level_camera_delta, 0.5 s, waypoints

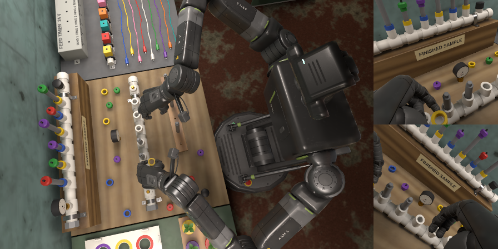R -105 827 278, 0 100 0, -98 0 -19, 31, tips 14 24 124, 24 70 125, 6 70 125, -10 40 66, -22 39 59. L -119 871 112, -3 88 47, 100 0 6, 12, tips 15 -28 124, 15 -65 125, 6 -44 67, -10 -41 60, -21 -40 54. Base. Camera 991, 0 96 28, 100 0 0

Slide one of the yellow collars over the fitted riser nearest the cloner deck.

R500500501500500500499t500500500i500500500m500500500r500500500l501500500 L459482526499485500488t501495499i500504499m500500500r500500500l501500501 B500500500
